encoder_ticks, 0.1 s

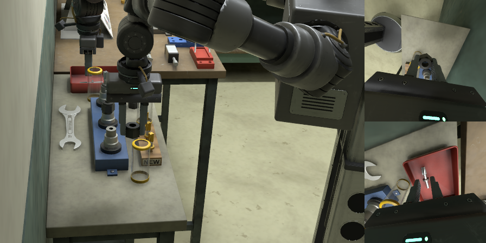R joints 96 5 -123 39 -74 28 111, 685 -215 61, 0 0 -100, 26 -97 0, 26. L joints 127 44 -121 126 -71 19 94, 433 303 177, 0 0 -100, 96 27 0, 29. Torso joints 730. Base. Camera 211 1352 786, 10 -87 -48, -99 -15 7
3145,2109,653,2497,1210,2370,3317,26,3497,2545,668,3485,1237,2263,3115,29,730,0,0,2048

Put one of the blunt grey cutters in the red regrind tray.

3191,2107,630,2516,1197,2409,3324,26,3500,2546,668,3486,1237,2264,3115,0,729,0,0,2048
